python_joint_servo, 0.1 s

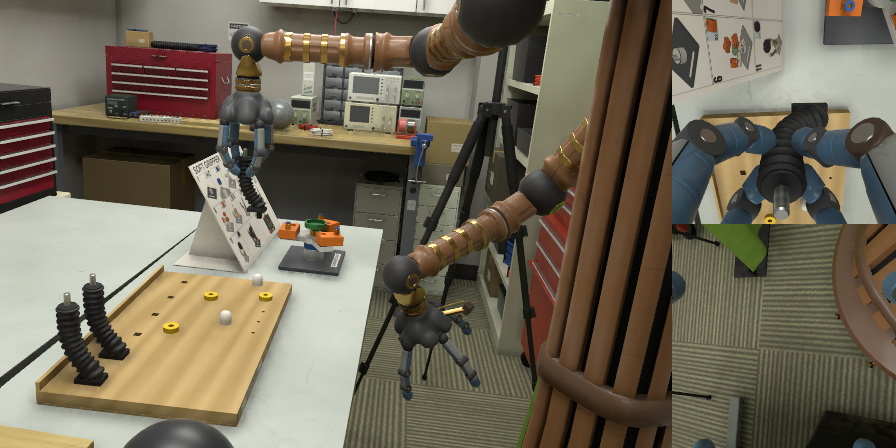R joints 4 36 -106 79 35 -103 -6, 361 17 620, 5 -52 -85, -13 84 -52, 195, tips 0 -110 179, 109 0 179, 0 109 179, -109 0 179. L joints -33 81 91 91 -81 -89 39, 729 365 1020, 0 0 -100, 13 -99 0, 27, tips 0 22 178, 23 0 179, 0 -24 178, -24 0 179. Torso joints 413. Base. Camera -601 907 1311, 82 -50 -28, -50 -86 7
right.servo_j([0.078, 0.625, -1.850, 1.388, 0.603, -1.805, -0.103])
right.gripper.move(0.195)
right.move_thumb(0.000, -0.110, 0.179)
right.move_index(0.109, 0.000, 0.179)
right.move_middle(0.000, 0.109, 0.179)
right.move_ring(-0.109, 0.000, 0.179)
left.servo_j([-0.581, 1.411, 1.589, 1.596, -1.411, -1.552, 0.681])
left.gripper.move(0.027)
left.move_thumb(0.000, 0.022, 0.178)
left.move_index(0.023, 0.000, 0.179)
left.move_middle(0.000, -0.024, 0.178)
left.move_ring(-0.024, 0.000, 0.179)
torso.move(0.413)
base.move(0.000, 0.000, 0.000)

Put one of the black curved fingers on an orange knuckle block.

right.servo_j([0.077, 0.624, -1.850, 1.384, 0.602, -1.802, -0.104])
left.servo_j([-0.612, 1.426, 1.573, 1.527, -1.419, -1.560, 0.774])
left.gripper.move(0.012)
left.move_thumb(0.000, 0.004, 0.168)
left.move_index(-0.005, 0.000, 0.162)
left.move_middle(0.000, 0.002, 0.163)
left.move_ring(0.004, 0.000, 0.162)
torso.move(0.414)
